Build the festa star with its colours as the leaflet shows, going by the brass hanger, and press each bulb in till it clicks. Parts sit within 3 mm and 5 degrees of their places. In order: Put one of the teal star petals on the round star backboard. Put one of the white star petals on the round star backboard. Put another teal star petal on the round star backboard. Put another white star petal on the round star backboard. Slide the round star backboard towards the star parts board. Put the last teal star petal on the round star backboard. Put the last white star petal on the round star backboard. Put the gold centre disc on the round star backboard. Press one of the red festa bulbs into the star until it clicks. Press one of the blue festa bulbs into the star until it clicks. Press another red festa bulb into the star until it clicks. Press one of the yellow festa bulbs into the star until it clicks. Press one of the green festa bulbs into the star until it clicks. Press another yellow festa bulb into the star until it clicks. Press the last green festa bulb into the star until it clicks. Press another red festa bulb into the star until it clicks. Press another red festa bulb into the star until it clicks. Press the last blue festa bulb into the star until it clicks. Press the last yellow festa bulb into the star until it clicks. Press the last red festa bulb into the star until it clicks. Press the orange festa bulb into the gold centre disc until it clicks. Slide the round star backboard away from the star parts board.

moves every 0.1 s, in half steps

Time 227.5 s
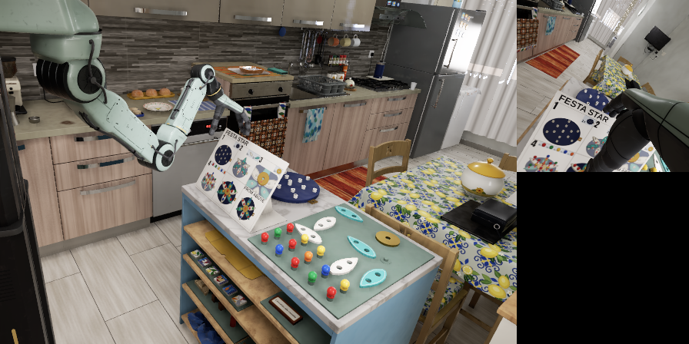C525 R483625608500600500590500544115t519487648i527625649m505626650r484626645e429626535

hold
Rm500498500
Ri497500500m500477498r500488501
Ri495500500m501448482r500451492
Ri493500499m502436455r502430465
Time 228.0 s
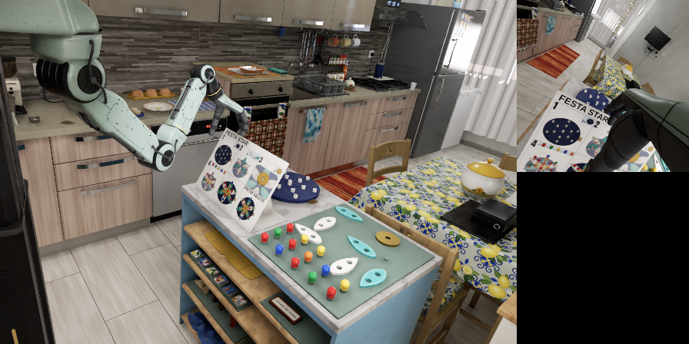C525 R483625608500600500590500544098t519487648i523624649m506584639r483591643e429626535

Rm502455450r503441438
Rm502481465r503474446
Rm501496487r501495471
Rm500498492r500500491
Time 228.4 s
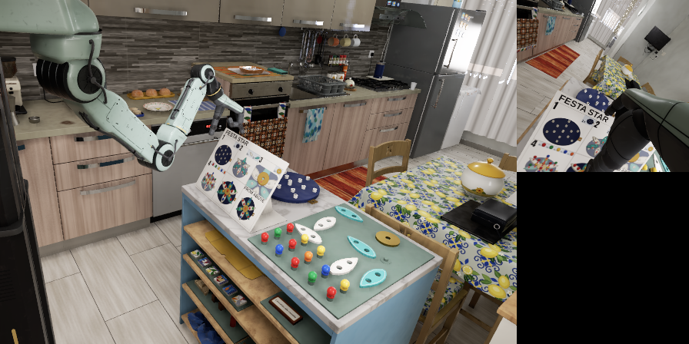C525 R483625608500600500590500544081t520487647i520621650m508553595r486548581e429626535

Ri500501500m500500494
R504492495t500503501i500497500m500500496
R511478485t500507501i500493500
R523474471502498501500t500510501i500491500
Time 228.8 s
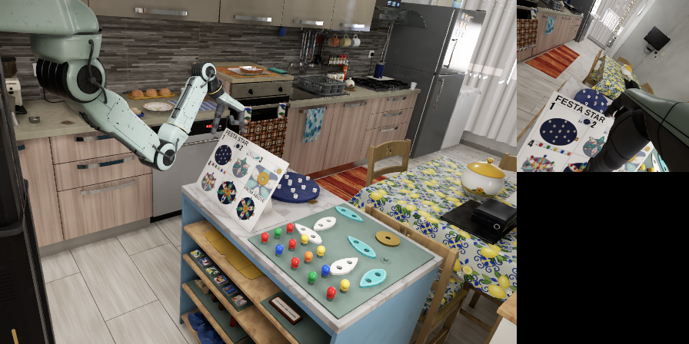C525 R485622606500600500590500544073t520492649i520615650m508553590r487548580e430626535

R537478455505498503500t500511500i500491500
R551486438505498503500t500510500i500490500
R561494427505498504500t500510500i500490498
R565500423506498505500t500510500i500489492
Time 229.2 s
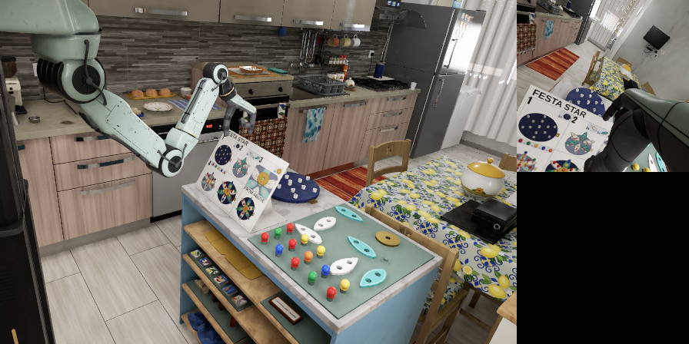C525 R496620592497600505589500546053t520505649i520601649m508553590r487548580e437627528

R567500419507498503500t500510495i500493491
R567500419505498503500t500511488i500496492
R567500419505498503500t501508490i500499498
R567500419507498503500t501508501i501491495m500500498r500500499
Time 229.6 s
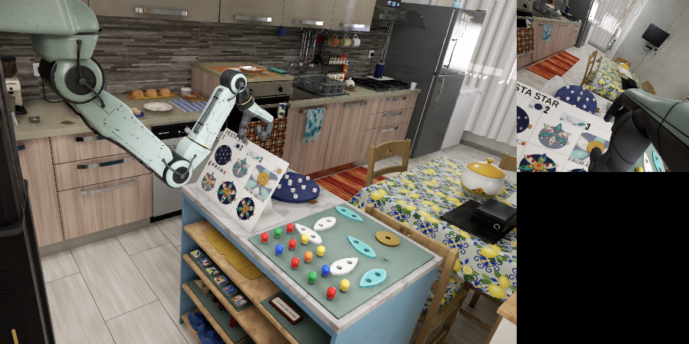C525 R511620574495599510588500548036t521518639i520595640m508553590r487548580e447630517

R567500419507498503500t500498503i501499497m500499500r500501500
R567500419505498504500t500500495i500500497m500499500
R567500419505498504500t500505494i500498501m500500499r500500499
R567502419505498503500t500513494i501489499m500500496r500500496
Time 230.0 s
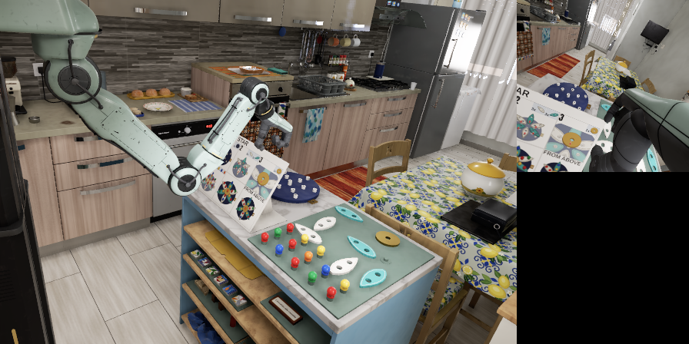C525 R526620556492599514587500549030t521522637i521590637m508552588r487549579e456629505

R567504419507498503500t500499498i500501500m500500501r500500501
R567508419507498503500t500499500i500500499m500500501r500500501
R567514419505498503500t500492499i499508499m500500502r500500503
R565524423505498503500
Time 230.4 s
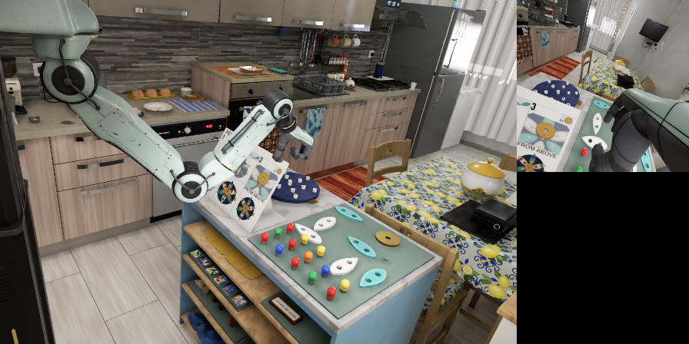C525 R541622538488598519586500551031t521521635i521591636m508552589r487549580e464627493

R562534425505498503500
R558546428505498503500i500501500
R557554432505498503500
R551564438506500501500
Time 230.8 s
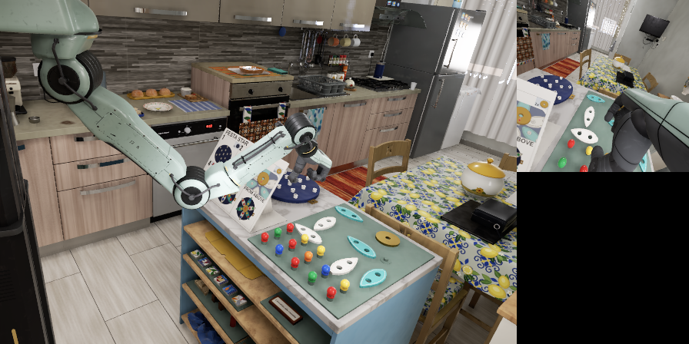C525 R554633523485596523585501553035t521519635i521593636m508552589r487549580e467625482

R546574444504500500500
R538584452502500501500
R532590460502500501500
R524594472503500499500
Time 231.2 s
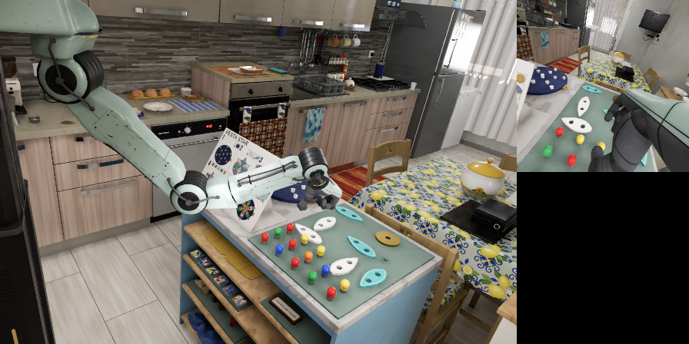C525 R563652513483595525584501554035t521519635i521593636m508552589r487549580e468626475

R518594480
R511588485
R506576492500500500500
R503560499
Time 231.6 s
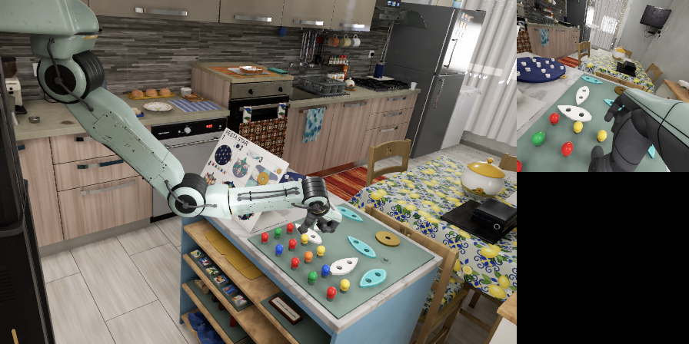C525 R565670510482595526584501554035t521519635i521593636m508552589r487549580e467627473

R500546500499500497500
R499530502
hold
hold
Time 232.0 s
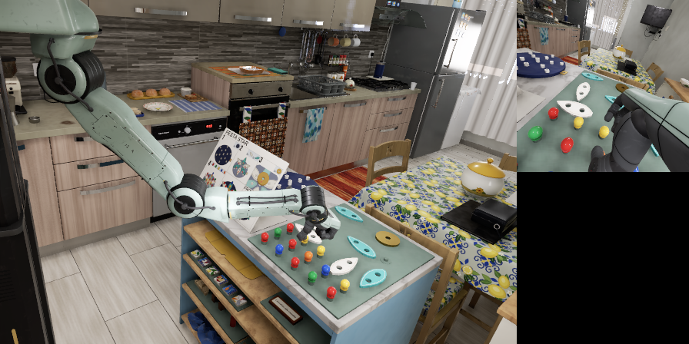C525 R565675510483595526584500554035t521519635i521593636m508552589r487549580e466627473

hold
hold
R500500500 B503500500
B512500500
B523500500
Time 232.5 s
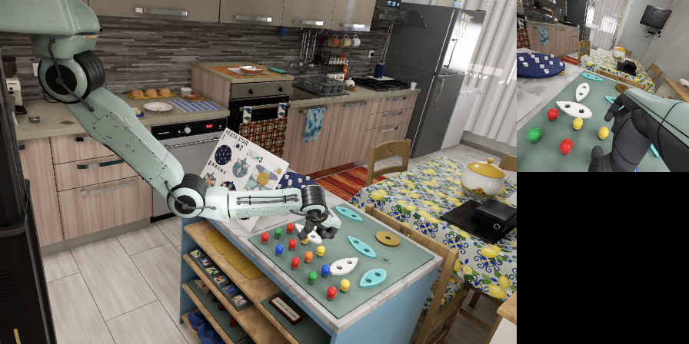C525 R566675510484595526584499554035t521519635i521593636m508552589r487549580e468628474

B533500500
B542500500
B549500500
B554500500
